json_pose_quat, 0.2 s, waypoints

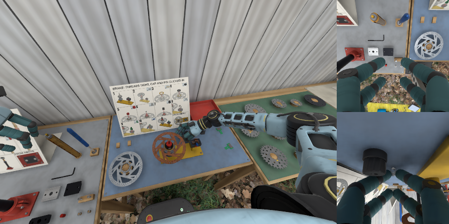R 459 -151 795, 10 78 -61, -99 12 0, 5, tips 18 -10 131, 19 12 132, -19 7 131, -19 -7 131. L 369 351 1098, 0 0 -100, 0 -100 0, 24, tips 19 20 131, 19 -20 131, -19 -20 131, -19 20 131. Base. Camera 129 -16 1401, 64 -14 -76, -21 -98 0
{"right": {"position": [0.459, -0.151, 0.795], "rotation": [0.329, -0.595, 0.673, 0.291], "gripper": 0.005, "thumb": [0.018, -0.010, 0.131], "index": [0.019, 0.012, 0.132], "middle": [-0.019, 0.007, 0.131], "ring": [-0.019, -0.007, 0.131]}, "left": {"position": [0.369, 0.351, 1.098], "rotation": [0.001, -1.000, 0.000, 0.001], "gripper": 0.024, "thumb": [0.019, 0.020, 0.131], "index": [0.019, -0.020, 0.131], "middle": [-0.019, -0.020, 0.131], "ring": [-0.019, 0.020, 0.131]}, "base": [0.000, 0.000, 0.000]}

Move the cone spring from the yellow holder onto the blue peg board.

{"right": {"position": [0.459, -0.151, 0.803], "rotation": [0.330, -0.595, 0.673, 0.291], "gripper": 0.000, "thumb": [0.018, -0.008, 0.131], "index": [0.019, 0.009, 0.130]}, "left": {"position": [0.369, 0.351, 1.099], "rotation": [0.001, -1.000, 0.000, 0.000], "index": [0.019, -0.020, 0.132], "middle": [-0.019, -0.020, 0.132]}}
